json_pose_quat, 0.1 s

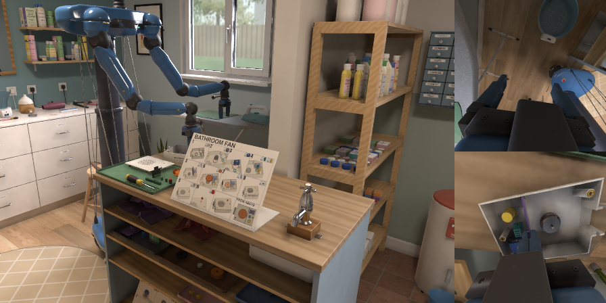R 541 -38 68, 0 0 -100, -99 -16 0, 5. L 392 624 121, 0 0 -100, 0 -100 0, 94. Base. Camera 1594 -1594 639, -45 84 -30, 88 47 2
{"right": {"position": [0.541, -0.038, 0.068], "rotation": [0.002, 0.763, -0.646, 0.001], "gripper": 0.005}, "left": {"position": [0.392, 0.624, 0.121], "rotation": [0.000, 1.000, 0.000, 0.000], "gripper": 0.094}, "base": [0.000, 0.000, 0.000]}

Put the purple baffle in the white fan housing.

{"right": {"position": [0.541, -0.038, 0.056], "rotation": [0.001, 0.763, -0.646, 0.002], "gripper": 0.000}}
